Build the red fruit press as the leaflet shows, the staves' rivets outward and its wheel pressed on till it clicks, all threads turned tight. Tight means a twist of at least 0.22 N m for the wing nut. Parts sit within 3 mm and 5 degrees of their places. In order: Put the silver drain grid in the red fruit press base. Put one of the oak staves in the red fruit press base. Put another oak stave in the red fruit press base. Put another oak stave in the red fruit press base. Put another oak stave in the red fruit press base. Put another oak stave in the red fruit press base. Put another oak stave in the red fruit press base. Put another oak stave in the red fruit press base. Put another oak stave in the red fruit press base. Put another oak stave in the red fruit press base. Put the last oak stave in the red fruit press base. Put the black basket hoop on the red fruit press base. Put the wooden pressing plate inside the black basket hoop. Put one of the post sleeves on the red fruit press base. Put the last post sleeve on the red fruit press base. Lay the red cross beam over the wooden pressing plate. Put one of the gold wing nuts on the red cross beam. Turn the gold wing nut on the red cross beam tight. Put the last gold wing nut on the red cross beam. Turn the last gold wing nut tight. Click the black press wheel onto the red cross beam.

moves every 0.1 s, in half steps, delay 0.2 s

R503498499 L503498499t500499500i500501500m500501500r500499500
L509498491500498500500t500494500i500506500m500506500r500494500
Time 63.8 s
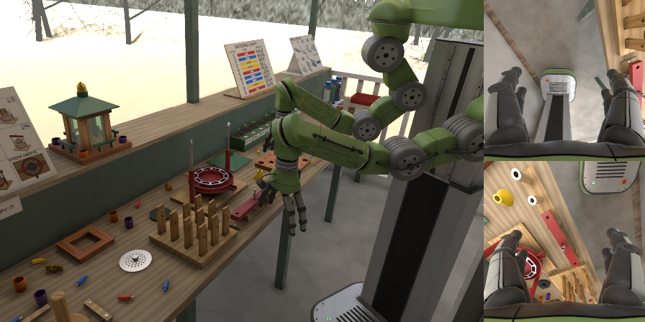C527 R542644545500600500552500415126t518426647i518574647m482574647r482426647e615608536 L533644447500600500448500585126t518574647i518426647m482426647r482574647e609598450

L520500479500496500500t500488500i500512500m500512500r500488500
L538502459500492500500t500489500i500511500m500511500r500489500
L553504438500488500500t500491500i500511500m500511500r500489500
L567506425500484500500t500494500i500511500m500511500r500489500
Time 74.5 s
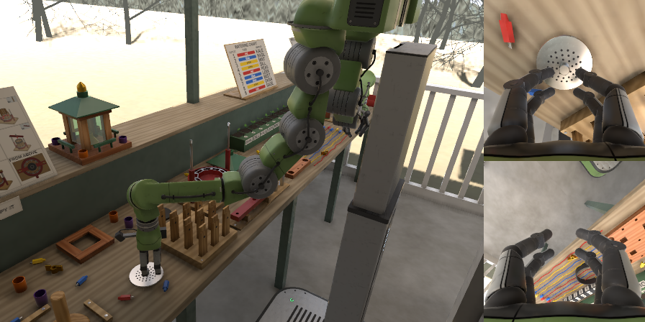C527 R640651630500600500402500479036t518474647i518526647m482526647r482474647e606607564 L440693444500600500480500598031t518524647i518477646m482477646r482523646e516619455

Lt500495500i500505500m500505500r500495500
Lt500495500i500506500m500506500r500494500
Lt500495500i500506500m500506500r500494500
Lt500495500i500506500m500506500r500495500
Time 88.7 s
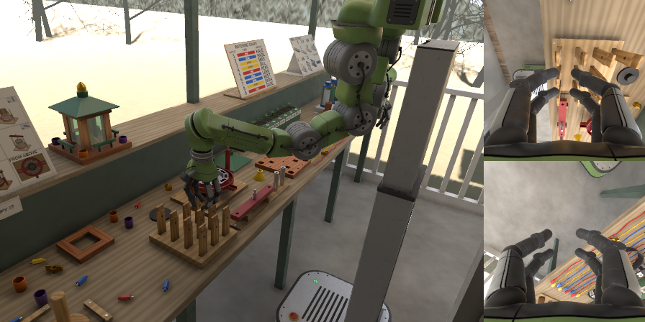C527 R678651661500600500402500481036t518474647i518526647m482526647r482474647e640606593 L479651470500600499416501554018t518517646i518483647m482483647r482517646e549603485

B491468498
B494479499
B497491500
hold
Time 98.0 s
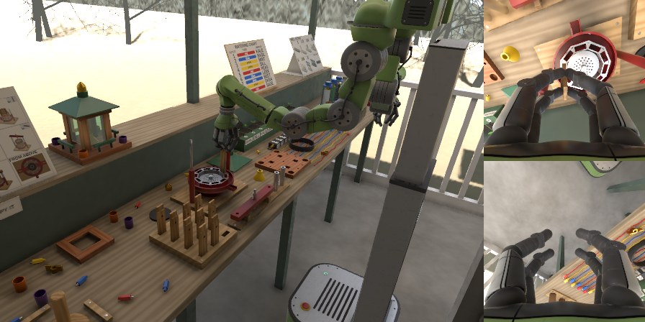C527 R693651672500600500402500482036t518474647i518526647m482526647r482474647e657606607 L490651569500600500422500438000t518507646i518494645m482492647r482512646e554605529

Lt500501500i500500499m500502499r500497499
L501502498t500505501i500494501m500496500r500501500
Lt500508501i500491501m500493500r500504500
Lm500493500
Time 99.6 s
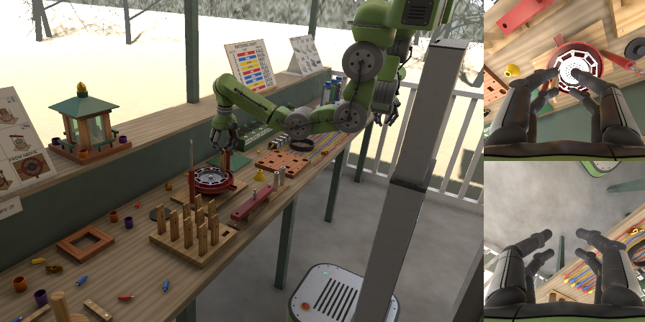C527 R693651672500600500402500482036t518474647i518526647m482526647r482474647e657606607 L488646555500600501410500457017t518517647i518483646m482483647r482517646e555603523

L484514390498550499500
L484514390499552502500
L486514391499550502500
L486514391497550501500
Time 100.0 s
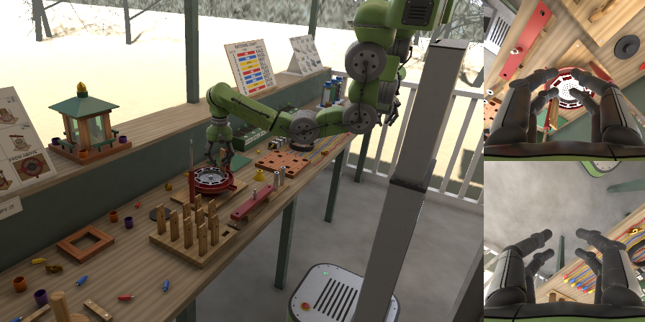C527 R693651672500600500402500482036t518474647i518526647m482526647r482474647e657606607 L484649530500600501400500497018t518517647i518483646m482483647r482517646e557603512

L486514391497550501500
L485514392500550500500
L487512400500546500500
L489512413497540501500
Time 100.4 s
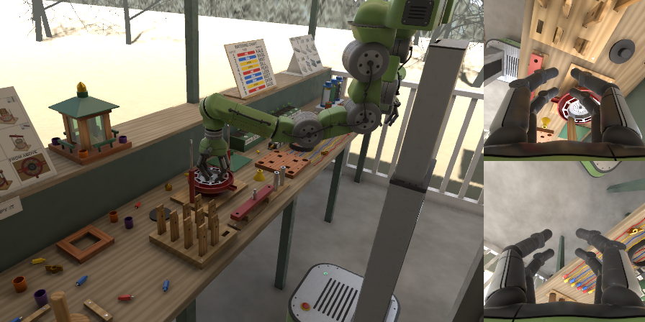C527 R692651672500600500402500482036t518474647i518526647m482526647r482474647e657606607 L481652507501600501405500532018t518517647i518483646m482483647r482517646e556602505

L492516434497530501500
L494522456499520502500
L499528477499510502500
L500526491499504502500
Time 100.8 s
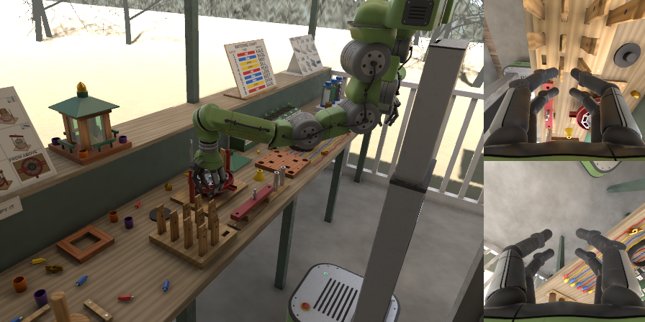C527 R692651672500600500402500482036t518474647i518526647m482526647r482474647e657606607 L479656493501600501415501552018t518517647i518483646m482483647r482517646e554601501

L501518498
hold
hold
hold
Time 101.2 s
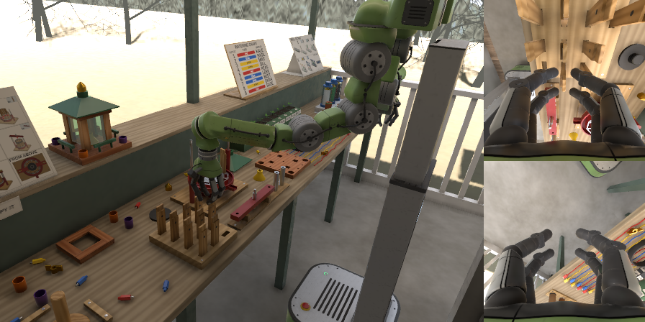C527 R692651672500600500402500482036t518474647i518526647m482526647r482474647e657606607 L478660491500600500416500555018t518517647i518483646m482483647r482517646e554603500

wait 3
L502500501
hold
hold
L503498499
hold
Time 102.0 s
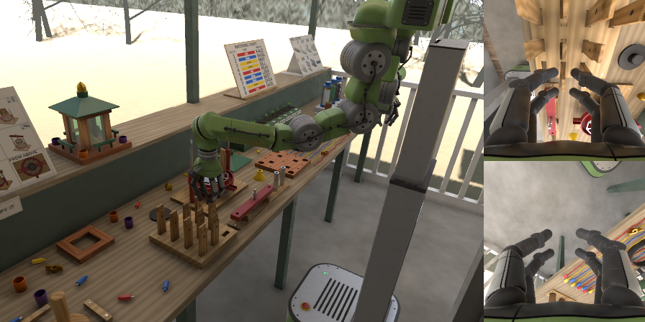C527 R692651672500600500402500482036t518474647i518526647m482526647r482474647e656606607 L478660492500600500416500555018t518517647i518483646m482483647r482517646e554603501

L503506499
L504520497
L504528497
L501528498
L501520498
L503510499
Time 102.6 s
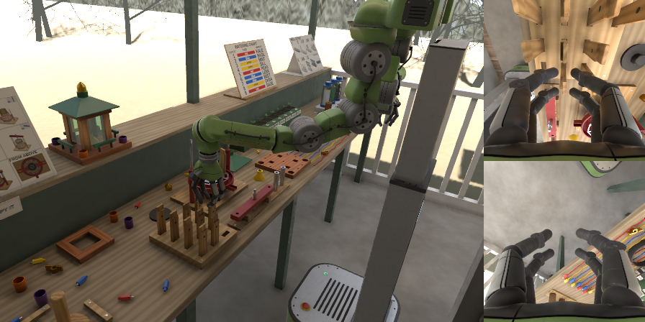C527 R692651672500600500402500482036t518474647i518526647m482526647r482474647e657606607 L479665492500600500416500555018t518517647i518483646m482483647r482517646e555605501

hold
hold
Lt500495500i500505500m500505500r500495500
L501500498
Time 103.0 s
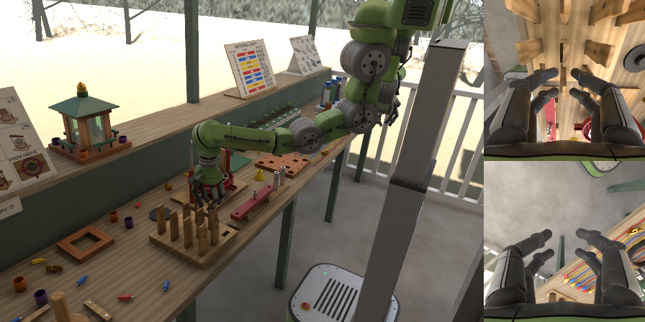C527 R692651672500600500402500482036t518474647i518526647m482526647r482474647e657606607 L479667492500600500416500555018t518517647i518483646m482483647r482517646e555605501

Lt500495500i500505500m500506500r500495500
Lt500495500i500505500m500506500r500495500
Lt500495500i500505500m500506500r500495500
Lt500495500i500505500m500503500r500498500
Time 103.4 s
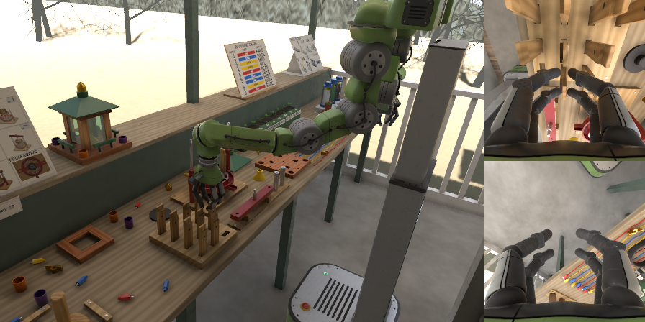C527 R692651672500600500402500482036t518474647i518526647m482526647r482474647e657606607 L479667492500600500416500555007t518511647i518488647m482489647r482512647e555606501

Lt500496500i500505500m500501499r500500499
Lt500498499i500503499m500506498r500495498
L501490498t500496497i500507496m500511495r500490496
L501474498i500506497m500509497r500491497
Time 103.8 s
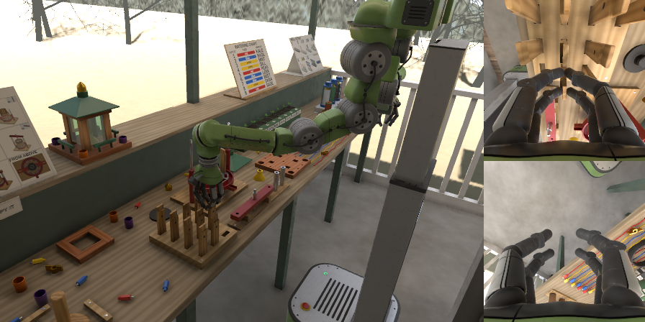C527 R692651672500600500402500482036t518474647i518526647m482526647r482474647e657606607 L479667492500600500416500555000t518506647i518492647m482490647r482511647e555606501

L502454501t500498499i500503498m500507497r500493498
L504434505500498500500
L506428519500494500500
L508438540500488500500
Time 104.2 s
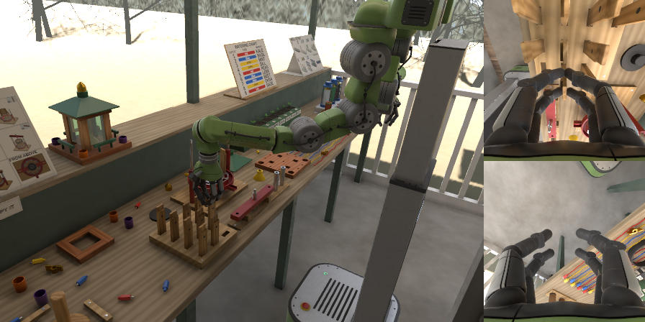C527 R692651672500600500402500482036t518474647i518526647m482526647r482474647e656606607 L479662492500600500416500555000t518506646i518493646m482491647r482510647e555604501

L513456566500482500500
L516470590501476498500
L520478603501474498500
L520480608501472498500
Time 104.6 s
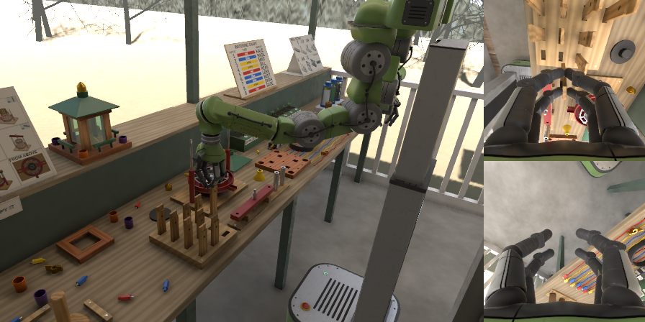C527 R692651672500600500402500482036t518474647i518526647m482526647r482474647e656606607 L481649502499600500411499546000t518506646i518493646m482491647r482510647e557600505

L520480608501470498500
L520480608500470500500
L520480608502472501500
L520480608503472499500
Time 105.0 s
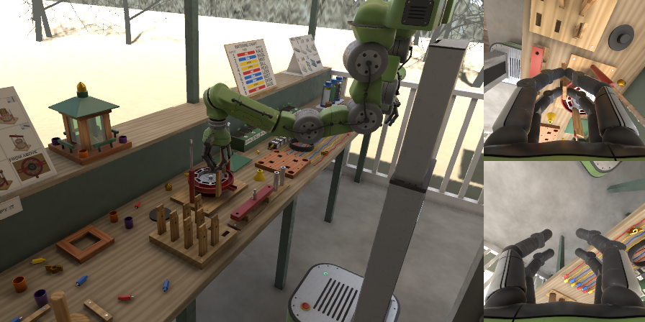C527 R692651672500600500402500482036t518474647i518526647m482526647r482474647e656606607 L484645522500600499404500529000t518506646i518493646m482491647r482510647e558600510

L520480603503472499500
L518482593501474498500
L515488578503480499500
L513500557502484501500
